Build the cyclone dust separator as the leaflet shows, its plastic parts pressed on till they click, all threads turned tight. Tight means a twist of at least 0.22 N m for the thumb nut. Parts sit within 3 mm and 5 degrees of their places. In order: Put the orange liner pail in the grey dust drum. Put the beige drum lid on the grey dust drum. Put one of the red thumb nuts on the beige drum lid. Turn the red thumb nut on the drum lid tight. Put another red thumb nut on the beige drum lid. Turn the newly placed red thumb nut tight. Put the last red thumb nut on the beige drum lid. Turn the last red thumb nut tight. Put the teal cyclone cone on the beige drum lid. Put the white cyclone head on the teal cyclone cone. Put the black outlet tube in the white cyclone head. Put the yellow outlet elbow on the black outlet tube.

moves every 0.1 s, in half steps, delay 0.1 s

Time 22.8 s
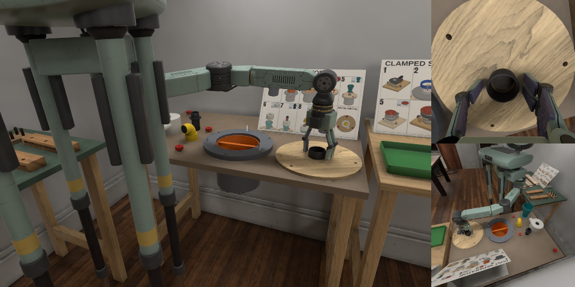C524 R585602456500600500567499426076e501538490

R500500500500500500460
R500500500500500500460
R500500500500500500460
R500500500500500500460
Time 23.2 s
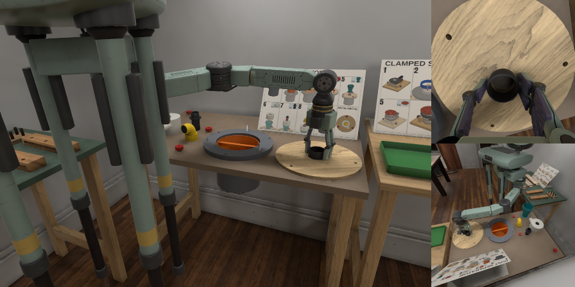C524 R585602456500600500567500426057e501538490

R500500500500500500490
R500500500500500500490
R500500500500500500490
hold
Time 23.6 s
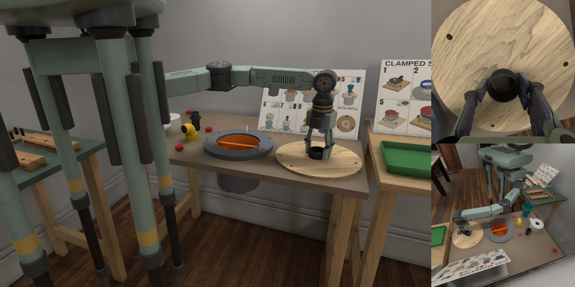C524 R585602456500600500567500426057e501538490

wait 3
R500482500500502500500
R500462500500504500500
R495432503500508500500
R482414509500512500500
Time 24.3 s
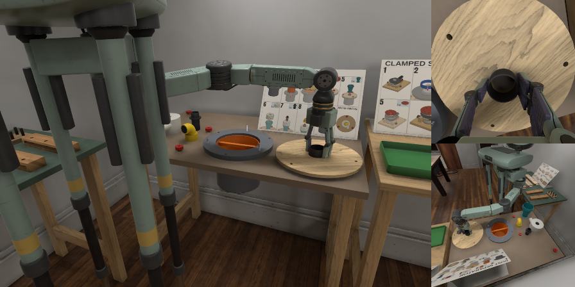C524 R585597456500600500566500425056e501534491

R455428528500514500500
R427456544500514500500
R411472556500514500500e432488600
R407478554499514502500e432492589
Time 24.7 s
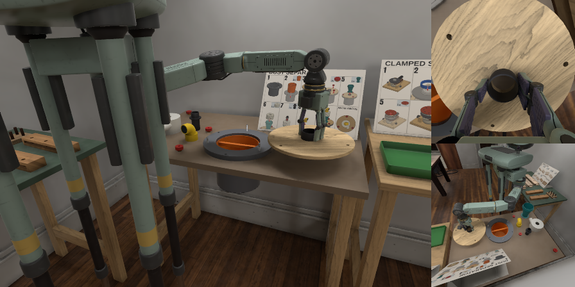C524 R571583464502600500556499417056e490527507

R407480554499514504500e426490581
R407478554499514502500e424486573
R408480553499514502500e420490567
R407480554499514502500e418488560
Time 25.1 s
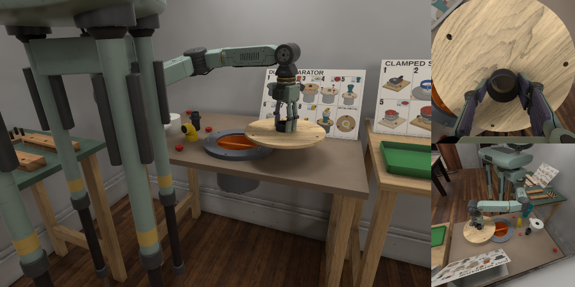C524 R554580475501600500548499412056e473525524

R409480555499514502500
R410480553499514502500
R410478553499514502500
R412482554499514502500
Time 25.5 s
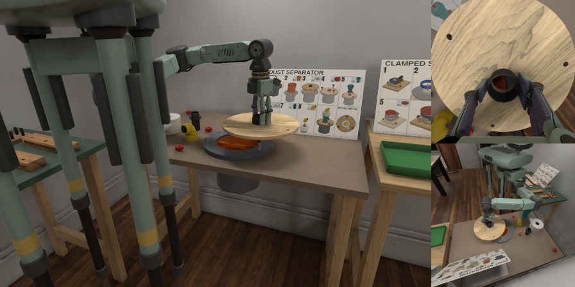C524 R534576487501600500538499407056e453523535

R425506545499512502500
R440530536501508503500
R469546518501504503500
R490548505
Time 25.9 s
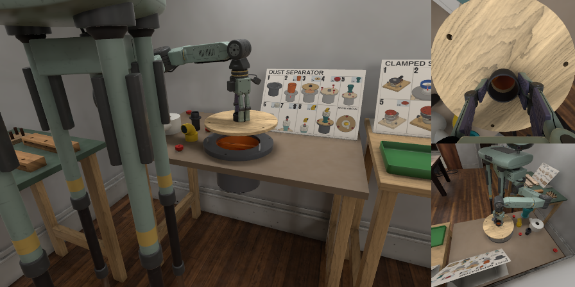C524 R519579496501600500530500405056e440527540

R500536500
R500522500
hold
hold
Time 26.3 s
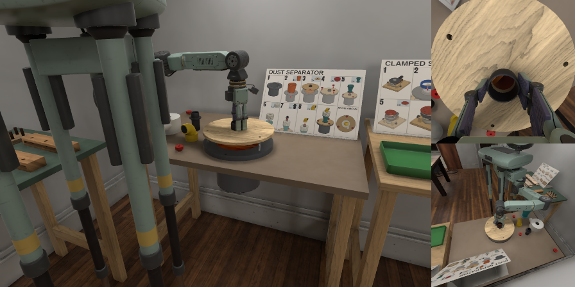C524 R518587496500600500530500405056e440529541

hold
hold
R500498500
R499502497
R499506497498500499500
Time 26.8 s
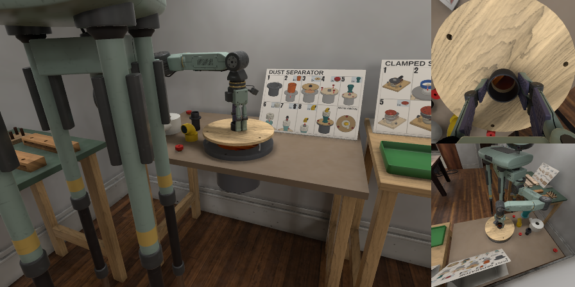C524 R518587496500600500530500405056e440529541

R499508497
R500508500
R500508500
R500508500e502512501
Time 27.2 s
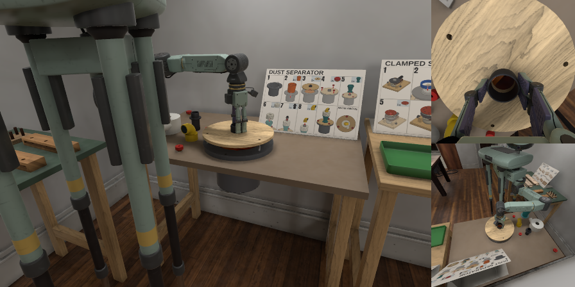C524 R518590496500600499530499405056e440531541

R500508500
R500508500
R500508500
R500508500
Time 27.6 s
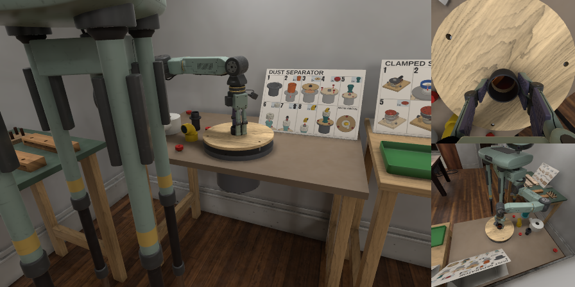C524 R518592496500600499530499405056e440533541

R500508500
R500508500
R500508500
R500506500
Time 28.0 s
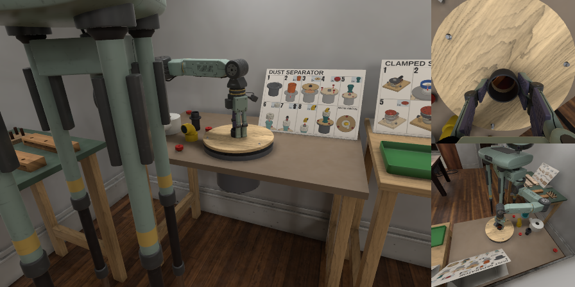C524 R518594496501600499530499405056e440534541

R500508500
R500508500
R500508500
R500506500
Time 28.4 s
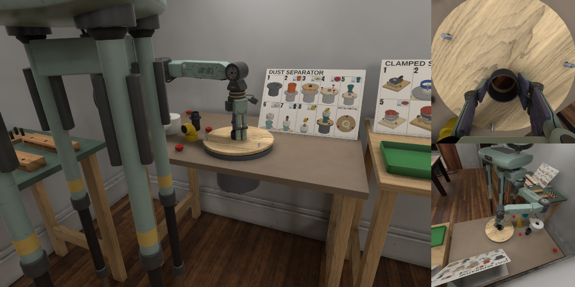C524 R518597496500600499530499405056e440535541

hold
R500498500
hold
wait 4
R500500500500500500519
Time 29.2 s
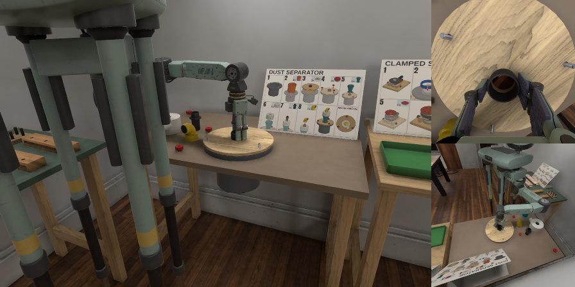C524 R518597496500600500530499405056e440535541

hold
hold
hold
hold
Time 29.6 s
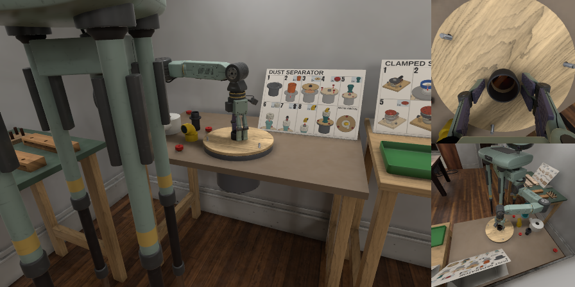C524 R518597496500600500530499405076e440535541

hold
R500498500
R500484500
R498466499500498500500
R496444507500492500500
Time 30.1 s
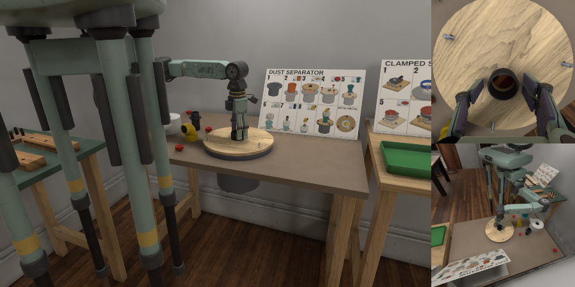C524 R518593495501600499531499405076e440533541

R489434522500486500496
R473454550500480500500
R458486579499478502494
R451502596499476502500
